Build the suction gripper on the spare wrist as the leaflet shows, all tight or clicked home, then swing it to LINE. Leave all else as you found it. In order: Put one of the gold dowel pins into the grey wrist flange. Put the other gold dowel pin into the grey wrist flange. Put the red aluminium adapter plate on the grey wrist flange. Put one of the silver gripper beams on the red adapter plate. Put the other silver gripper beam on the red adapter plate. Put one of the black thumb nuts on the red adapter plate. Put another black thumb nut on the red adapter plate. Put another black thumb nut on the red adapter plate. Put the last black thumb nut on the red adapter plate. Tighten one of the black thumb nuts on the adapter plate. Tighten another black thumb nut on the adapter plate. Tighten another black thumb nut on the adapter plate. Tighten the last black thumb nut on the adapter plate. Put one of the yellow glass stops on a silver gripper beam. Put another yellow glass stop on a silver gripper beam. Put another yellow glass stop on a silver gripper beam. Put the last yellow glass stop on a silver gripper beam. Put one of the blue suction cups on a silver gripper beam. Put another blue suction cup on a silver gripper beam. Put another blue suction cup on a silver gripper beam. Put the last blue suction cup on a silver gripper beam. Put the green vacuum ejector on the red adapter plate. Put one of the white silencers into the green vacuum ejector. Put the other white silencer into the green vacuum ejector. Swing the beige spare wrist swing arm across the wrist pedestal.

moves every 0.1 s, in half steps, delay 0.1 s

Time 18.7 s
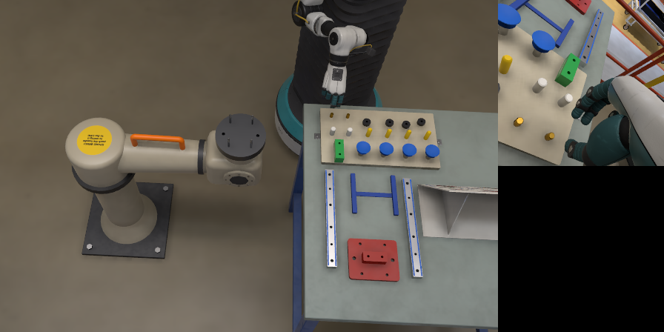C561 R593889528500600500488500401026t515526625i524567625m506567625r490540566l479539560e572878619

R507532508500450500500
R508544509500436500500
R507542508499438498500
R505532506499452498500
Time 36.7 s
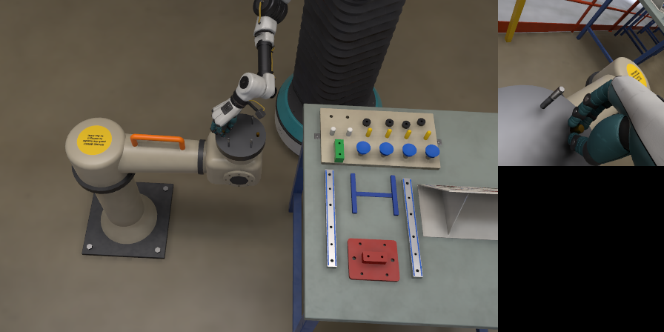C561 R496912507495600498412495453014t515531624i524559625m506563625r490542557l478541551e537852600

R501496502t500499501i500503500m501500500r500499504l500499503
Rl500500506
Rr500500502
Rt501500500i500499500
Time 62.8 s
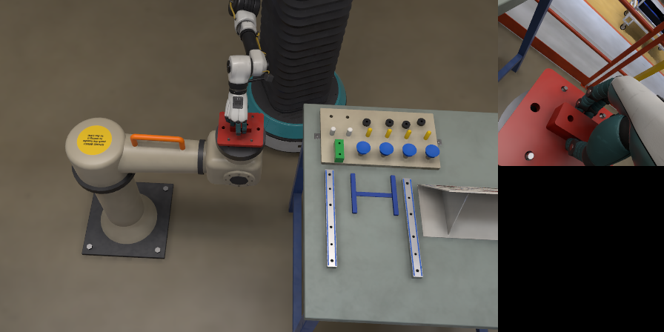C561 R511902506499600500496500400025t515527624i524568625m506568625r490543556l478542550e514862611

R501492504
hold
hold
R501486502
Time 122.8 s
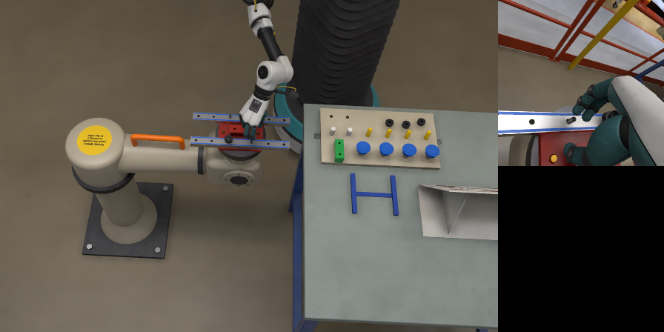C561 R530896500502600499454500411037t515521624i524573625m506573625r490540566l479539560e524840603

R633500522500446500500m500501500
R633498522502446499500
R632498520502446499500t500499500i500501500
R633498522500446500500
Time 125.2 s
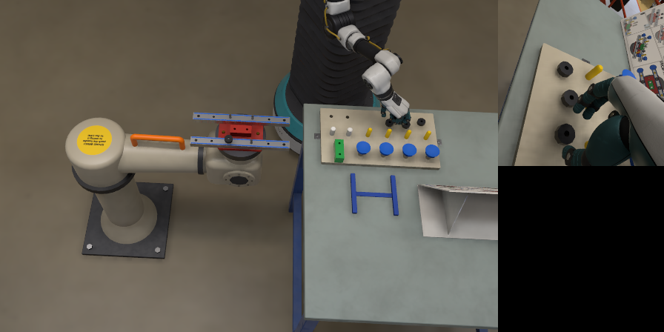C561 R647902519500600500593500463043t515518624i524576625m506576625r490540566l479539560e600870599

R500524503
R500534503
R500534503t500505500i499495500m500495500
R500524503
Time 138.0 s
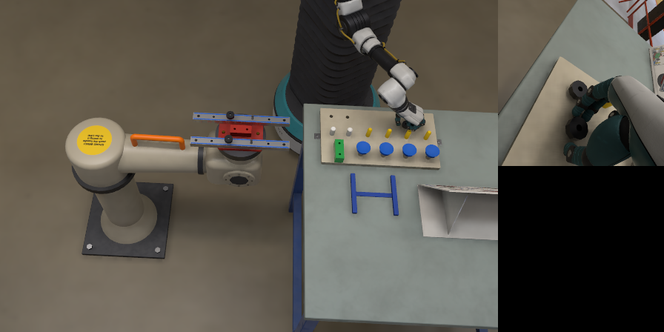C561 R661911517500600500599500488033t515523624i524570626m507571625r490540566l478540559e611862591

Rt500504500i500494500m500495500
Rt500504500i500493500m500495500
Rt500499500i500493500m500495500
Rt500503499i499497499m500498499
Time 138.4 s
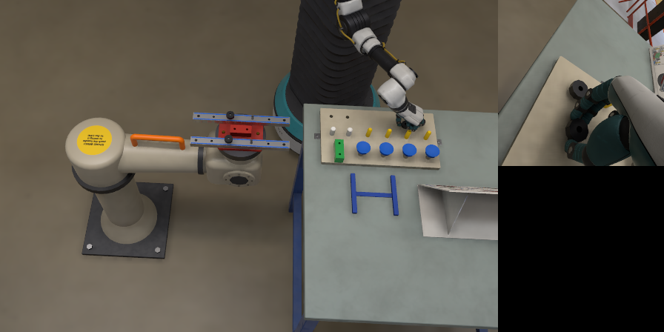C561 R661911517500600500599500488024t515525625i524563626m507566626r490540566l478540559e611862591

Rt501511497i499496498m499497498r500500498l501500499
Rt502519495i498495497m499496497r500500497l501500497
Rt502519495i498492497m500494497
R494482502500504500500i498491497m500493497r500500497
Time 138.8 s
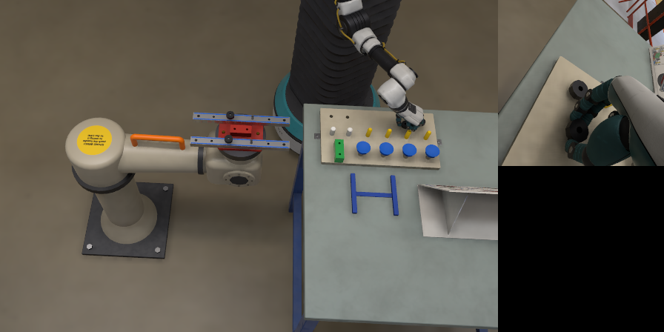C561 R661911517500600500599500488022t515527624i524563625m506565625r490540564l479540557e611862591

R483454505500510500500i499490497r500500497l500500498
R457440503499526498500t501516496l500500498
R426448504500546500500r500500497l500500498
R395466504500562500500r500500497l500501498
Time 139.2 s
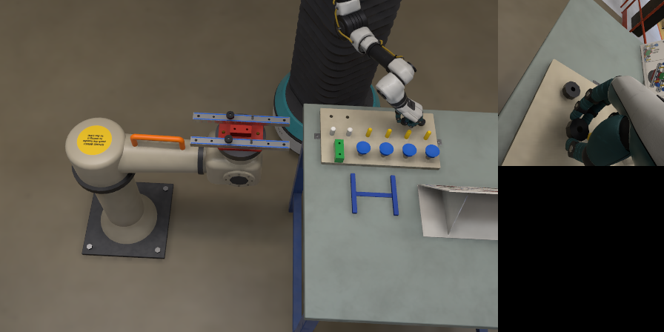C561 R655903517501600500597499476022t515527624i524563625m506565625r490540561l479540555e604867595

R379478505500572500500
R372486503500578500500t502516496r500501498l500501498
R371488504501580502500
R368488504501580502500
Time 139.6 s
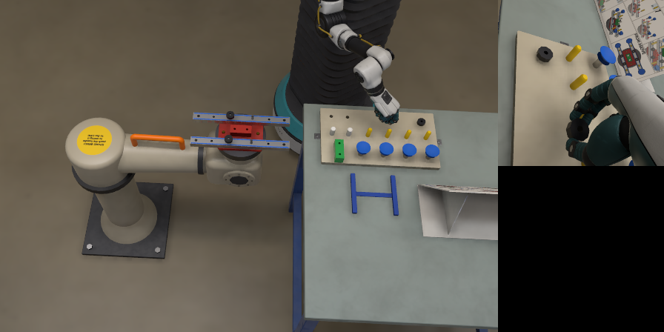C561 R631899517501600500574499432021t515527624i525562625m506565624r490540558l478541553e585874605

R369490505500580500500m500493498r499501499l500501499
R369490505500582500500
R371490504500582503500
R367490502500582503500r500501499l500500499
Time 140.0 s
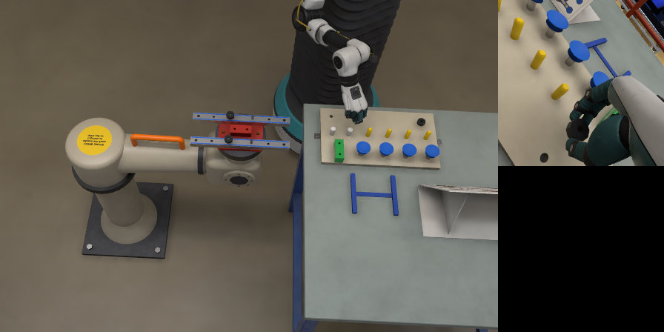C561 R605897518501600500527500404021t515527624i525563625m506565625r490541557l478542552e566874612

R368490501501582502500
R367490502501582502500
R369490503501582502500
R367490502501582502500
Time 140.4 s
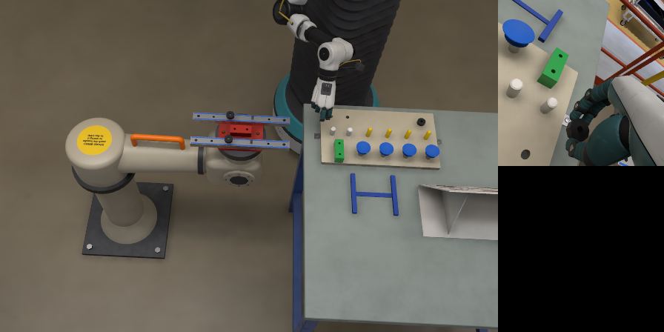C561 R578896518501600500471500404021t515527624i525563625m506565625r490542556l478542551e549867612

R368490504501582502500
R367490502501582502500
R369490503501582502500
R369490503501580502500
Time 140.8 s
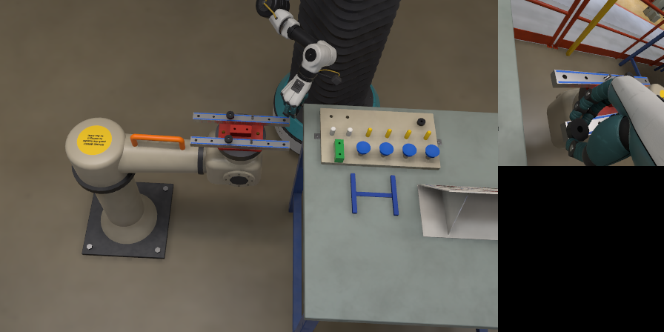C561 R552894518501600500425501434021t515527624i525562625m506565625r490542556l478542551e535855608

R375492503501576502500
R388496502500570503500
R402504503498562501500
R429512504500546500500
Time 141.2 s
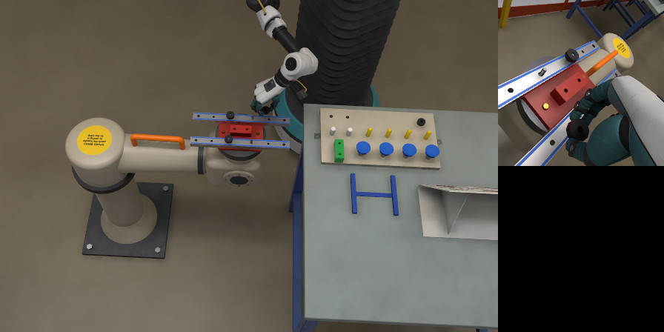C561 R527894519500600500402500479021t515527624i525562625m506565625r490542556l478542551e530847602

R464514502
R493510501501506502500
R504504502t503511497i498493498m500495498r500501499
hold
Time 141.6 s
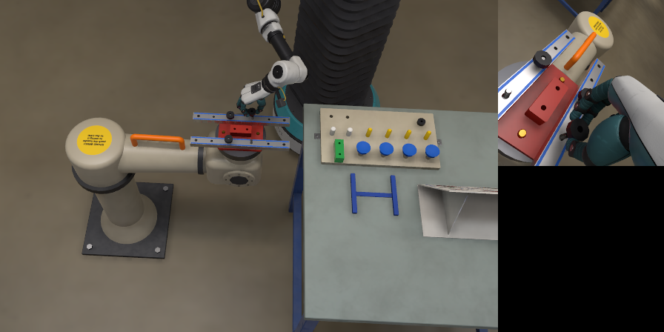C561 R520897519501600500400501494021t515527624i525563625m506565625r490542556l478542551e532848601

Rm500495499
Rt501511497m500496499
hold
hold
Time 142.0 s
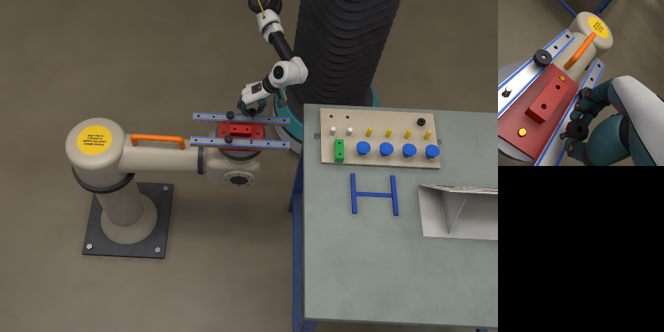C561 R521897519500600500400500494022t516527624i524563625m506565625r490543556l478542551e532848601

hold
R503496500
hold
hold
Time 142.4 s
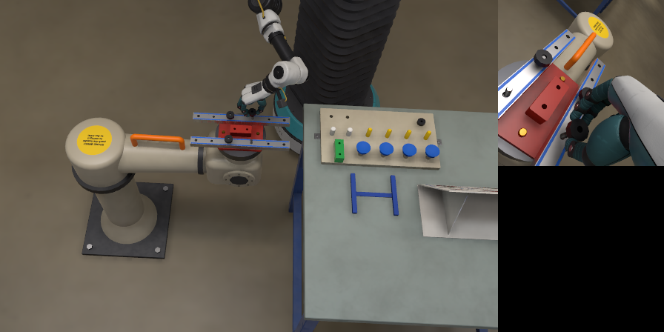C561 R521897519500600500400500494022t516527624i524563625m506565625r490543556l478542551e532848601

hold
R504502502497502503500
R507508502495502504500
R507512502497500505500
R504512502
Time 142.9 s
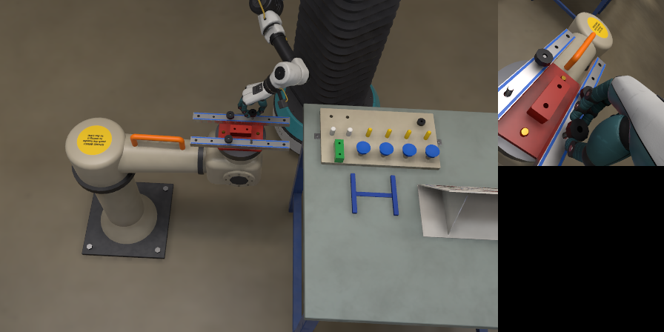C561 R521899518498600498400498495022t516527624i524563625m506565625r490543556l478542551e534851602

R501508502
Rt500511497
hold
hold
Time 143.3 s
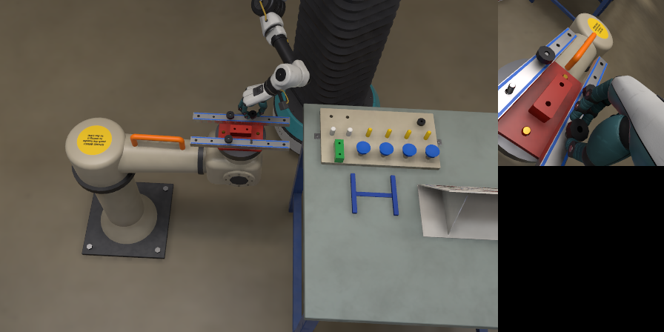C561 R521900518497600498400497494022t515527624i524563625m506565625r490543556l478542551e535852602

R503502500
R503508500
R501512502
R501510502
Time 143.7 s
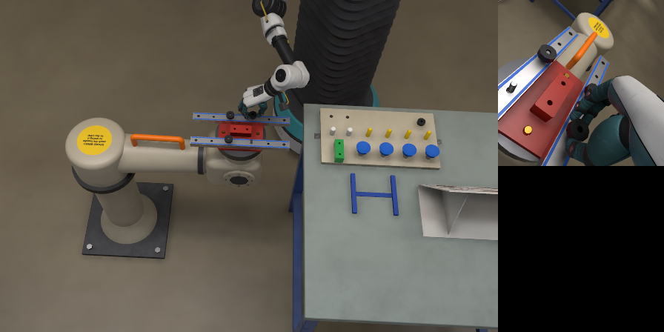C561 R521902518497600498400497494022t515527624i524563625m506565625r490543556l478542551e536853602

R501506502
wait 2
Rt501509498i499495499m500497499
Rt500503500i500498500m500499500
Rt500499500i500501500m500501500
Rt500497500i500503500m500503500
Rt500495500i500505500m500505500
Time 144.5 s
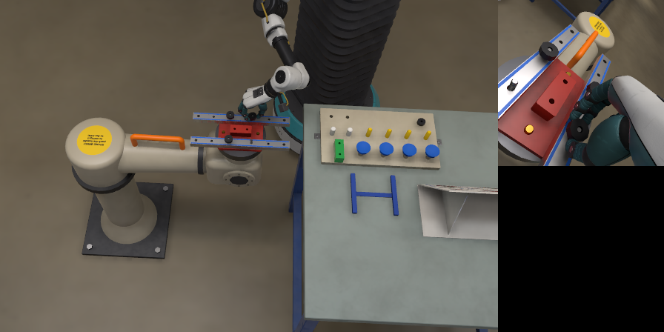C561 R521903518497600498400497494024t514526624i525564626m506566625r490543556l478542551e537853602

Rt500494500i500509500m500507500r500498504l501499504
Rt500498500i499507499m500504500r500499503l500499503
Ri499504499r500498507l501498506
Ri499500500r500499504l500499502
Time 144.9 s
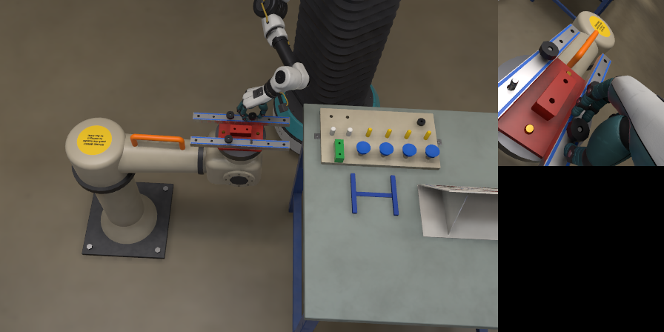C561 R521903518497600498400497494036t514521624i524572625m506572625r490541559l478541554e537854602

Rl500500502
R503490500r500500502l500500502
R508464501500496500500r500500502
R520438501500490500500r500500502
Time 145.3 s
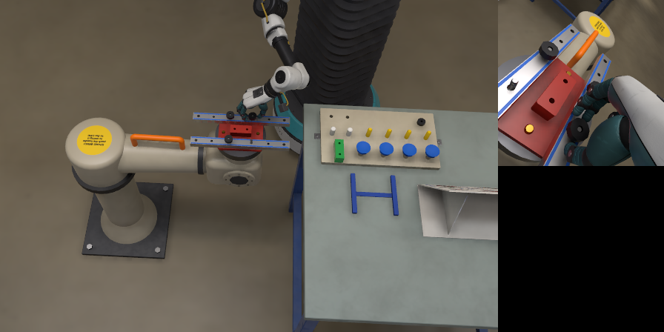C561 R521903518497600498400497494035t514522624i523572626m506572625r490540563l478540557e536853602

R551436503500470500500r500500502l501500502
R585452503500450500500t500499500i500501500m500501500r500500502
R615472503500432500500
R630484503502424499500
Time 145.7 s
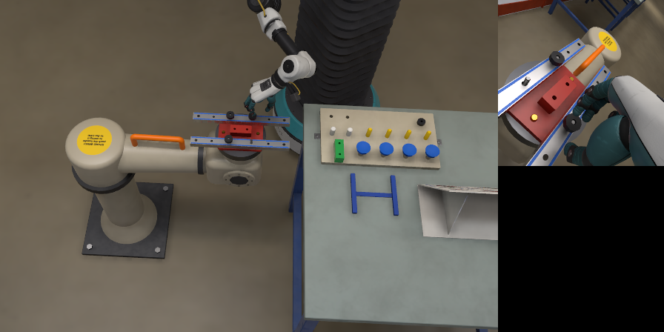C561 R533892518498600497405497470036t514521624i523572626m506572625r490540566l479540559e531850605

R637494502502418499500l500499500
R639496501502418499500i500501500
R640498499502416499500
R640498499500416500500t501499500m500501500
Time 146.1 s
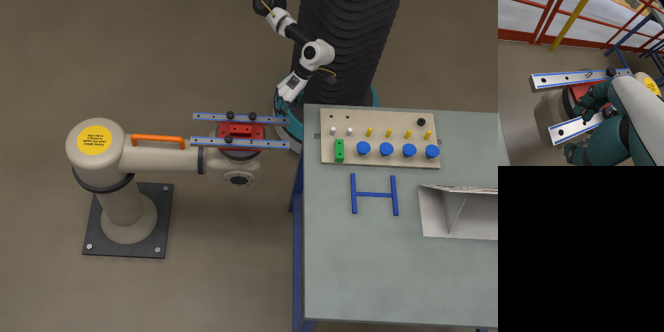C561 R560891519499600498435498424037t514521624i523573626m506573625r490540566l479539559e541862610

R642498501499416498500
R642498501499416498500i500501500
R642498501502416499500t500499500
R642498501500414500500m500501500
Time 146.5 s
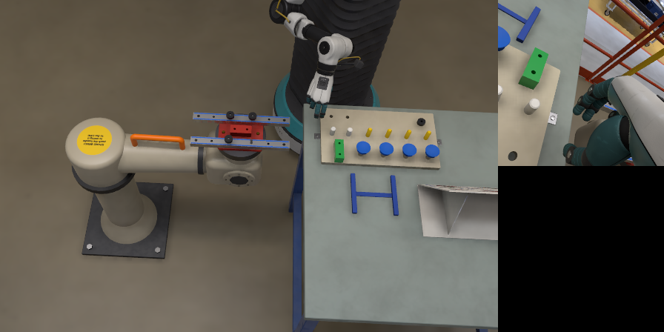C561 R588891519501600498487498401039t515520624i523574626m506574625r490540566l479539559e559872612

R643498500500414500500
R642498501500414500500t500499500i500501500
R642498501502416499500
R640498502502416499500t500499500m500501500
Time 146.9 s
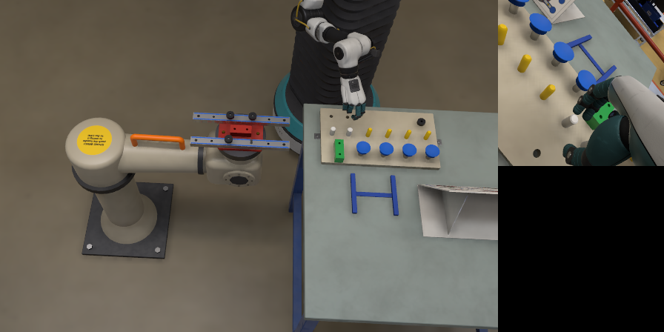C561 R616891519501600499544498410040t515519624i523575626m506575625r490540566l479539559e579875608

R643498502500414500500
R640498502500416500500t500499500
R639498504500416500500
R639500504500418500500t500499500i500501500m500501500
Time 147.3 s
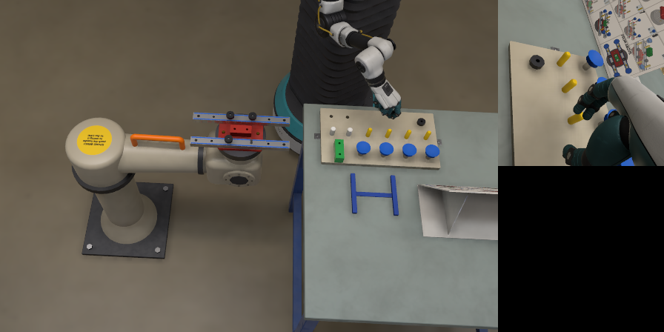C561 R644891519501600500586499449042t515519624i523575626m506576625r490540566l479539559e601869598

R630506503500422500500
R619516502500428500500
R596536504500442500500
R569550503499458498500
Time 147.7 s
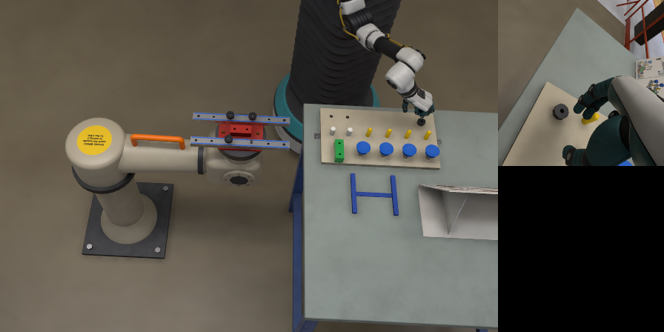C561 R669894519500600501600500499043t515518624i523576626m506576625r490540566l479539559e619856588

R538544504497476500500
R514526504
R501510504
hold
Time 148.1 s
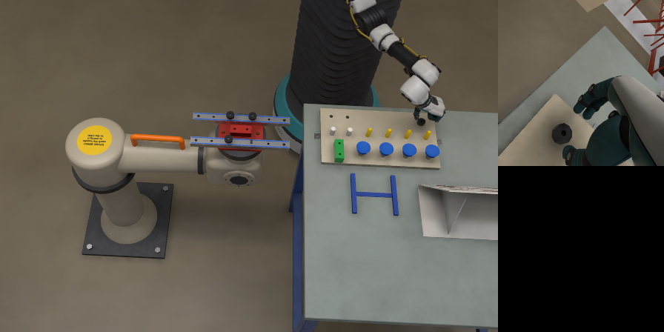C561 R676902520500600500599500514043t515518624i523576626m506576625r490540566l479539559e622852586

hold
hold
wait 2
R498498504
hold
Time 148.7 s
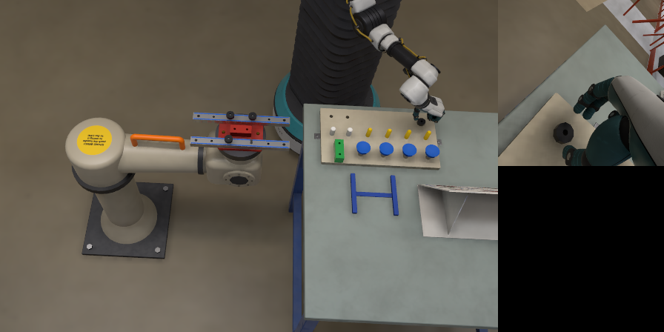C561 R676902520500600500599500514043t515518624i523576626m506576625r490540566l479539559e622853586

hold
hold
R501510502
R503526503
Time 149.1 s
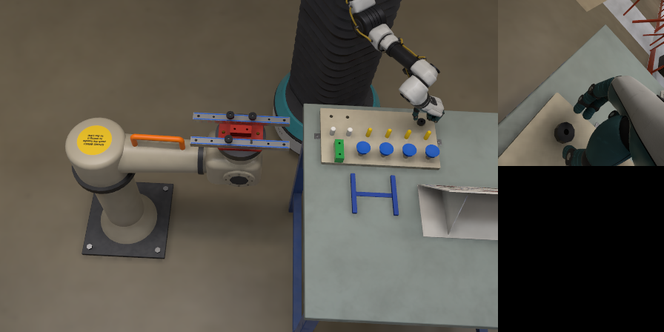C561 R675903520500600500599500514043t515518624i523576626m506576625r490540566l479539559e622853586

R501534504
R500532503t500505500i500494500m500495500
R500524503500500500500
R501512502i500494500m500495500
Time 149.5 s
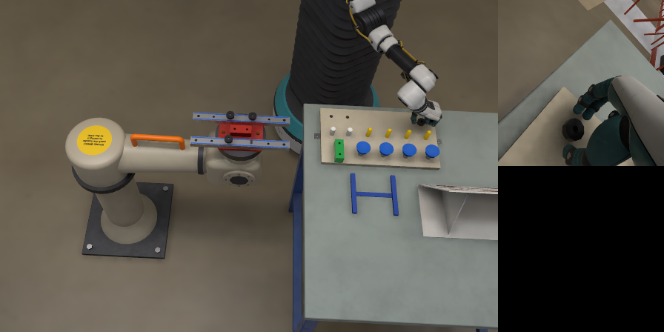C561 R675910520500600500599500514036t515521624i523572626m506573625r490540566l479539559e622852586

R501502502t500503500i500494500m500495500
Rt500503500i500494500m500495500
Rt500503500i500494500m500495500
Rt500503500i500494500m500495500
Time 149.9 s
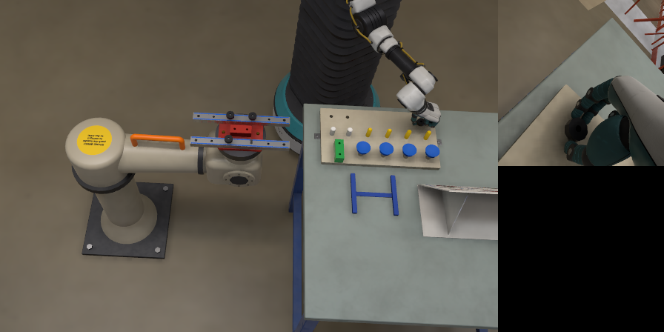C561 R675911520500600500599500514027t515524624i524565626m506567625r490540566l479539559e622852585

Rt500499500i500499500m500495500
Rm500495500
Rt500501500i500497499m500499500
Rt501510498i499493498m500498498r500500499
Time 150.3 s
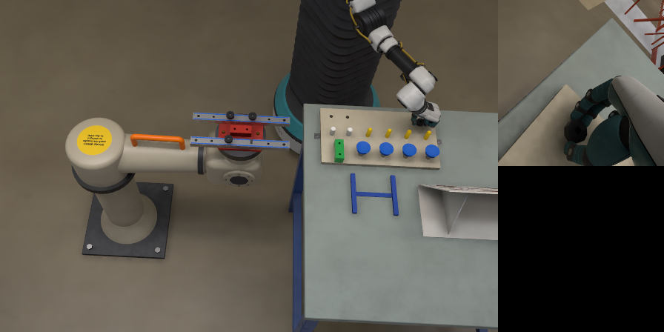C561 R675911520500600500599500514026t515522624i524564626m506563626r490540566l479539559e622852585

Rt501515497i499491498m500496498r500500497l501500497
R494488502500502500500i499493498
R481472503500508500500i499493498m500495498r500500497
R454464503500520500500r500500497l501500497
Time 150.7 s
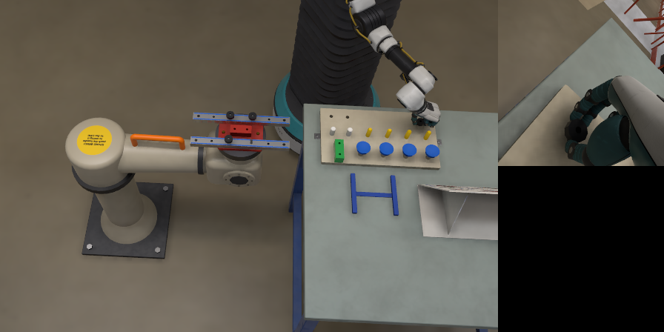C561 R674909520500600500599500512023t514525624i524562626m506563625r490540563l479539557e620854586

R423468503500534500500i499492498
R394478503500546500500t502515497m500494498r500500497
R377484502500554500500t502517496i498491497r500500497l500500498
R367486500501558502500t503518495m500493497
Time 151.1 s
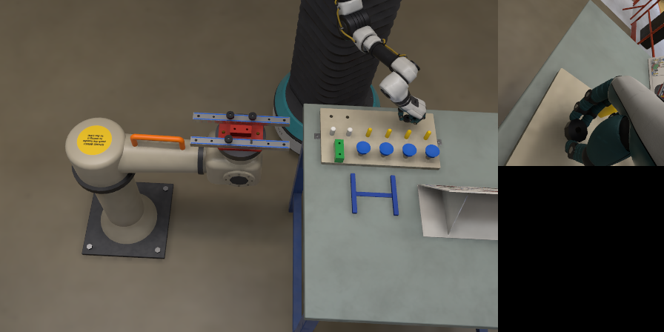C561 R655904519500600499599500483022t514526624i524562626m506563625r490540560l480539554e606866595

R364486499500560500500i498490497r500501497l500501498
R364486499500560500500
R364486499500560500500l500501499
R364486497501560502500
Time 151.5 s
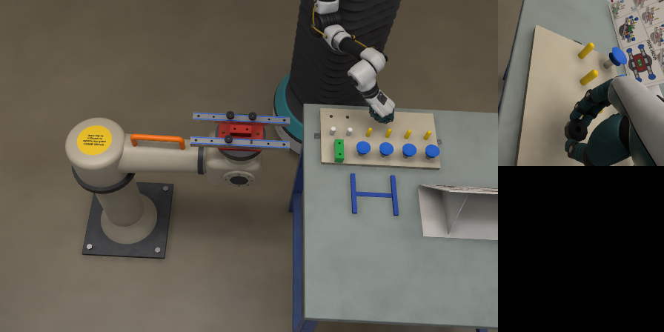C561 R627902519500600500583499445022t515526624i524563626m506563625r491541557l479540552e581873603

R365486491501560502500i498489496r499501499l500501499
R365486488500562500500
R366486484500562500500
R367486481500562500500r500502499l500501500
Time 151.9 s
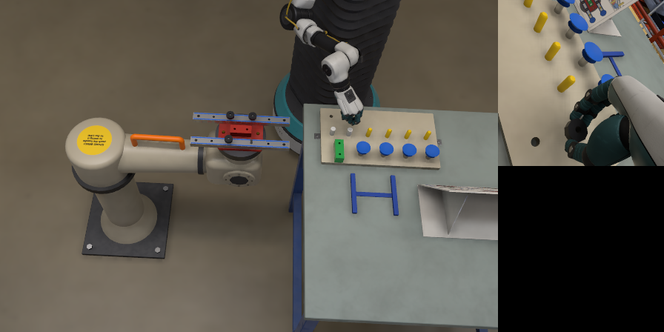C561 R600900516500600500553500415022t515526624i524562626m506563625r490541556l479541551e555868608

R367484476500562500500
R369484471500562500500
R369486469500560500500
R371486464501560502500
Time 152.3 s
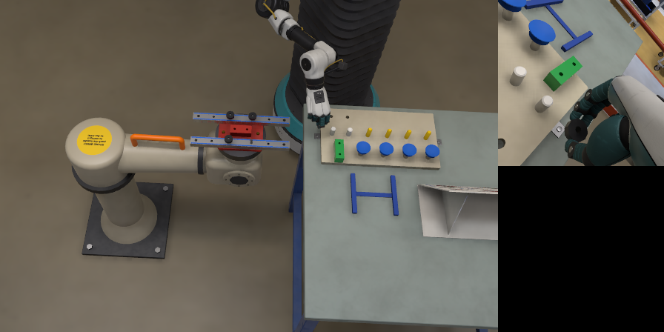C561 R573897510501600500514500401022t515526624i524562626m506563625r490543556l478542551e535855607

R369486460501562502500
R371484459498562501500
R370484457498562501500
R374486459498560501500
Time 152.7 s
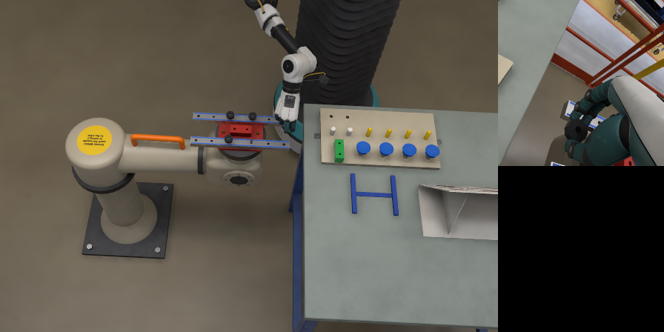C561 R547895502501600500472500404022t515526624i524562626m506563625r490543556l478542551e527845603

R379488459501558502500
R391494463501552502500
R403504468501546502500
R431512478498534501500
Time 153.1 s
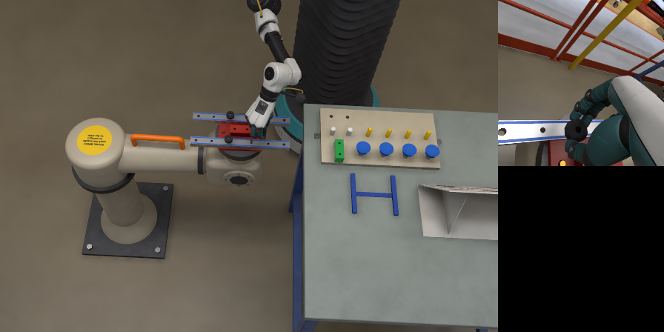C561 R524894494501600500439501420022t515526624i524562626m506563625r490543556l478542551e533845596

R469516492500518503500
R496514501
hold
hold
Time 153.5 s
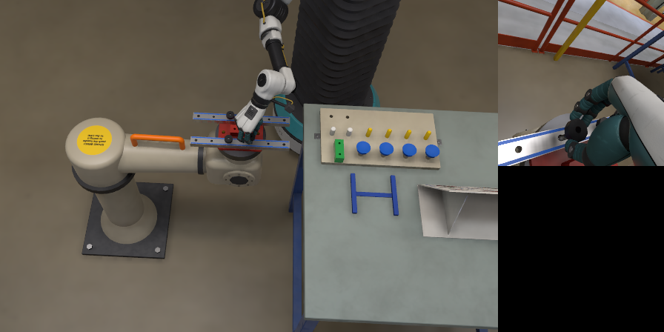C561 R519897493500600500433500426022t515526624i524562626m506563625r490543556l478542551e537847593

hold
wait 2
R503496500
R504496502
hold
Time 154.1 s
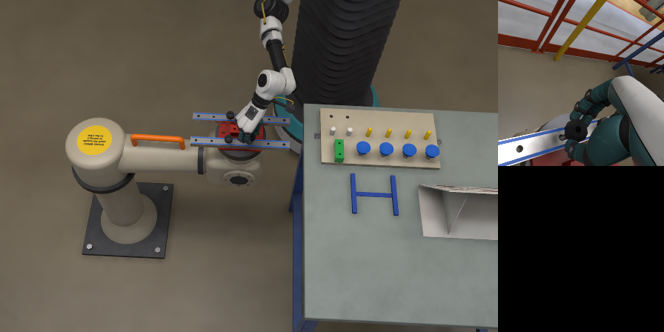C561 R520897493500600500433500425022t515526624i524562626m506563625r490543556l478542551e537847593

hold
hold
R501500504499500496500
R501506507496500493500
R501512507498500494500
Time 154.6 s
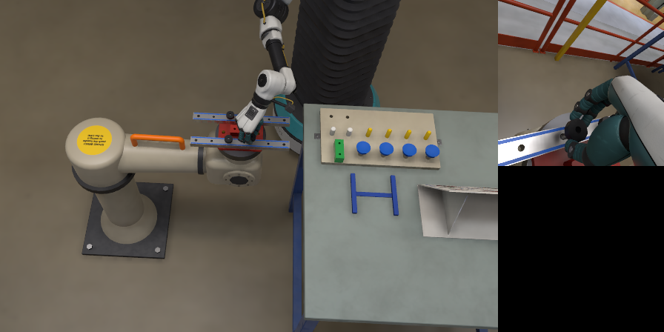C561 R520898493502600499433501425022t515526624i524562626m506563625r490543556l478542551e536847594

R502514506t503517495m500494498
hold
hold
hold
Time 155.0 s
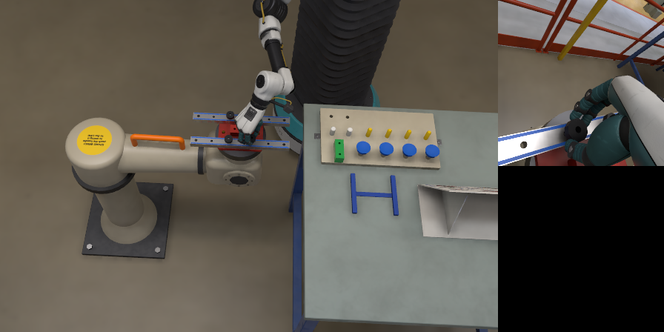C561 R520900493503600499433502425022t515526624i524562626m506563625r490543556l478542551e536848595

R503502503
R501508502
R501512502
R501510502
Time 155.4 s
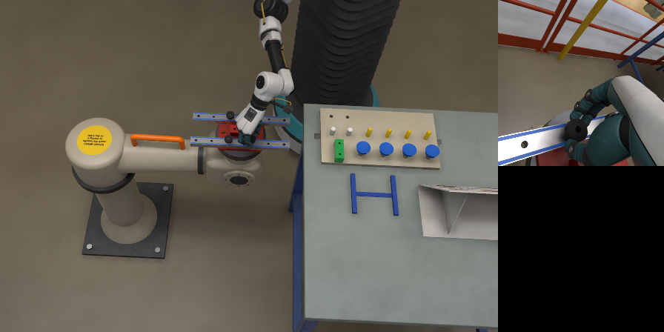C561 R520902493503600499433502425022t515526624i524562626m506563625r490543556l478542551e537848594

R503506503
hold
hold
hold
Rt502509498i499494498m500497499
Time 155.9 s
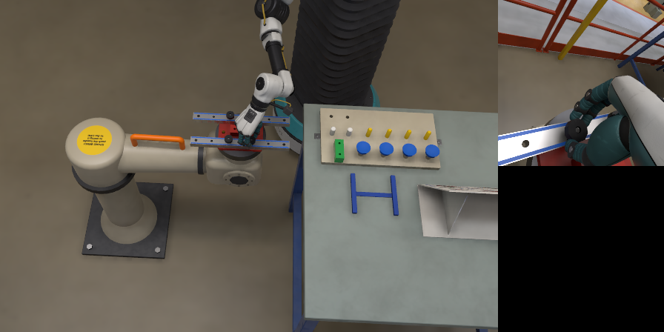C561 R520903493503600499433501425024t515524624i525563626m506564625r490543556l478542551e538849594

Rt500499500i500499500m500499500
Rt500498500i500502500m500502500
Rt500496500i500504500m500504500
Rt500495500i500510500m500508500r500499502l500499501
R501496502i499509500m500508500r500497503l501497503
Rt500500501i499505500m500505500r500499505l501498505
Rt500502500m500501500r500499503l500499503
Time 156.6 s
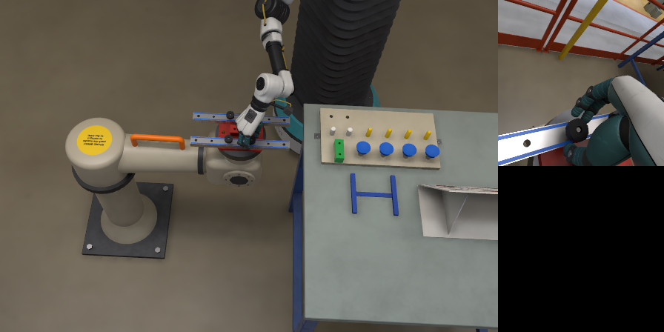C561 R520903493503600499433502425038t515520624i524572626m506572625r490541558l479540553e538849594

Rr500501505l500500502
Ri500499500r500499505l500500502
R503484503r500499505
R504464502500496500500
